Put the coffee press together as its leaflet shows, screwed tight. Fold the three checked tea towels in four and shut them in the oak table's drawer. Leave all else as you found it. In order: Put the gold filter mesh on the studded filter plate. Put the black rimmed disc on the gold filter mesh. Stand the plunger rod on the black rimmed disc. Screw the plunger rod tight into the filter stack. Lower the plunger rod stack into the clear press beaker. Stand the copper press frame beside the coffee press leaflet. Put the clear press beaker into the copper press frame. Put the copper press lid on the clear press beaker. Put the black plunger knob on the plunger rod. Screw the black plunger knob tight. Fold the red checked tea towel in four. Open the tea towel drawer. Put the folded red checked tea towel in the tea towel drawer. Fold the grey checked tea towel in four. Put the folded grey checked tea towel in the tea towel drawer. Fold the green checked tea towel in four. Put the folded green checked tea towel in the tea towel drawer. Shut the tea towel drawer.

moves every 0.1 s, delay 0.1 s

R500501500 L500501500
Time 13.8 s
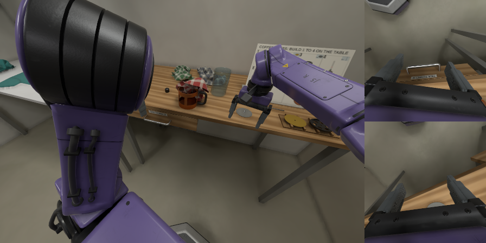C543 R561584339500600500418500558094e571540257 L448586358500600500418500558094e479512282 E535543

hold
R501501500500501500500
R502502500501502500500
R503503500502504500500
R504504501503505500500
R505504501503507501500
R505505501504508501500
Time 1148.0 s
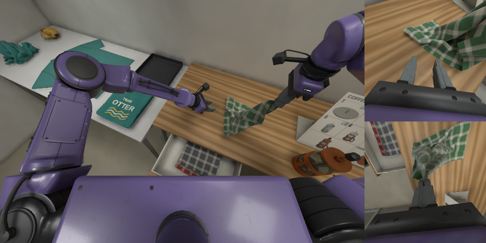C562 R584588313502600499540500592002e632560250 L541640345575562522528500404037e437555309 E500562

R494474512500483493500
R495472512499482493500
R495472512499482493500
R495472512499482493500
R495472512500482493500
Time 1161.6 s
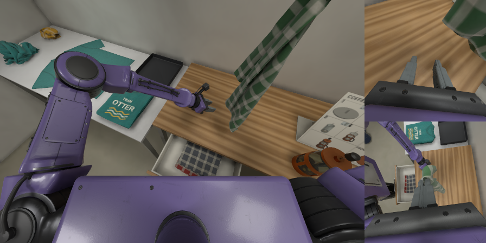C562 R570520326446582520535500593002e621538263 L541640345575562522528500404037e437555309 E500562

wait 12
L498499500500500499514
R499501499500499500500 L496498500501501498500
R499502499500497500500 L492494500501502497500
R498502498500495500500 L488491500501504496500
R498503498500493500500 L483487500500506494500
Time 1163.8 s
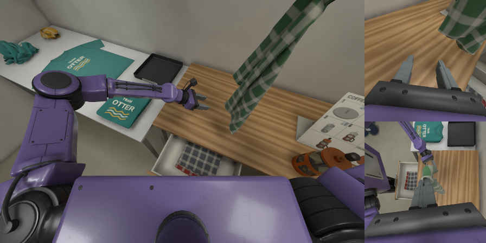C562 R569521324444582512520500598002e620538263 L531630345585550513515499401051e416567307 E500562

R498505495500486500500 L481471490501511487500
R498505495500486500500 L484469487500511486500
R499505495499485500500 L487469485499511485500e477533483
R499505495500485500500 L488467485499511485500e483529485
R499505495500486500500 L489467485499510485500e486526486
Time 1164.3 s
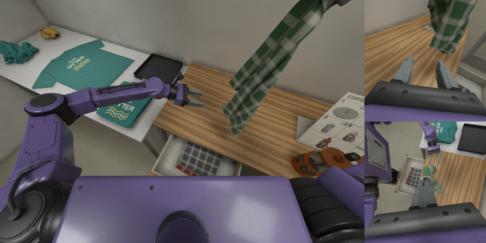C562 R568523322443582500499500600002e619537265 L523617340594533499499499400051e401580300 E500562

R499505496500486500500 L490467484498510485500
R499505496500487500500 L491468485498510485500
R499505496500487500500 L492469486498509486500
R499504496500489500500 L492472488499508487500
R499504496500490500500 L494475489499507489500
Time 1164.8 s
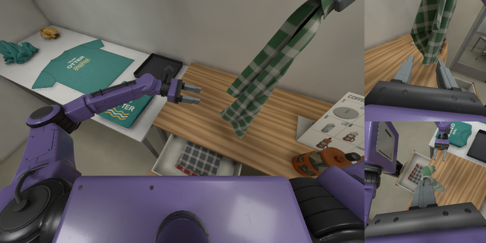C562 R568525320444582488479500598002e618535266 L519602334598513485485499401051e396589295 E500562

R499503497500491500500 L495479491499507490500
R500503497500493500500 L496483493499506492500
R500502498500495500500 L497488495499504494500
R500502499500497500500 L498492497
L499497498500501498500
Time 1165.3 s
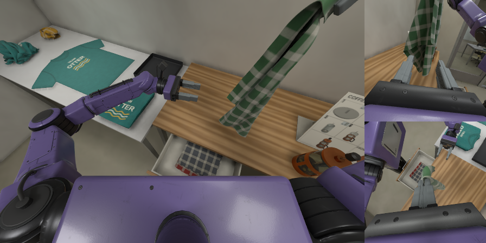C562 R568526319445582483469500595002e616533266 L517595331597501477477500403051e396591294 E500562

L500499499
hold
hold
hold
hold
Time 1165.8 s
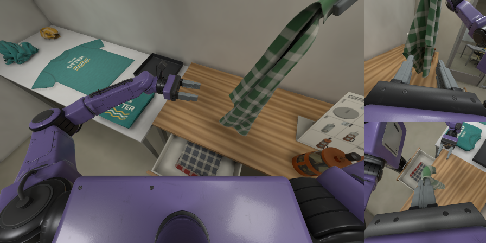C562 R568526319446582482468500595002e616533266 L517593330597499476476500403051e396592294 E500562

R500501499500499500500
hold
hold
hold
hold
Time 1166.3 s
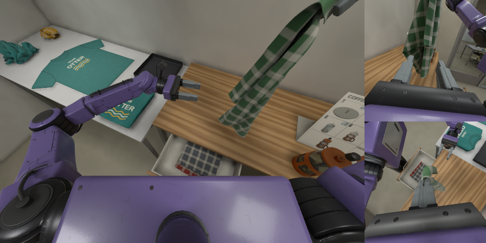C562 R568526319446582481467500594002e616533266 L517593330597499476476500403051e396592294 E500562

hold
hold
hold
hold
hold
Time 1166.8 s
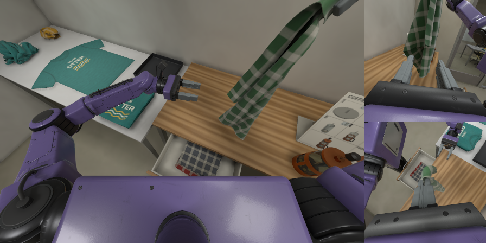C562 R568526319446582481467500594002e616533266 L517593330597499476476500403051e396592294 E500562

hold
hold
hold
hold
hold
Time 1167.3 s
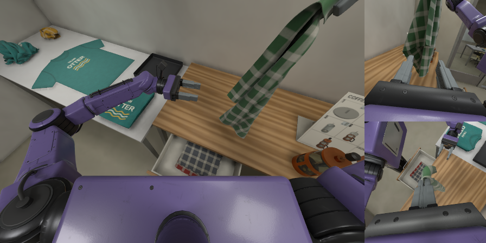C562 R568526319446582481467500594002e616533266 L517593330597499476476500403051e396592294 E500562

hold
hold
hold
hold
hold
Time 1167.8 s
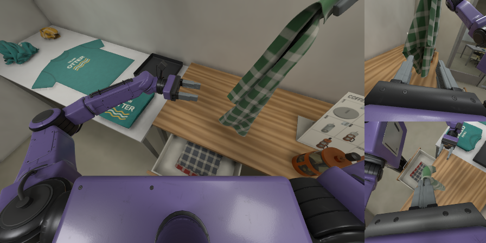C562 R568526319446582481467500594002e616533266 L517593330597499476476500403051e396592294 E500562

hold
hold
hold
hold
hold
hold
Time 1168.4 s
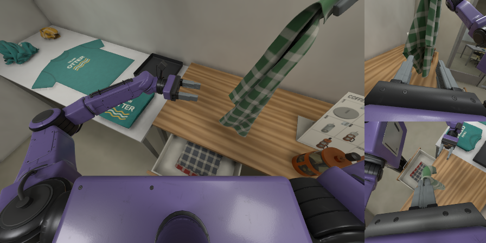C562 R568526319446582481467500594002e616533266 L517593330597499476476500403051e396592294 E500562

hold
hold
hold
hold
hold
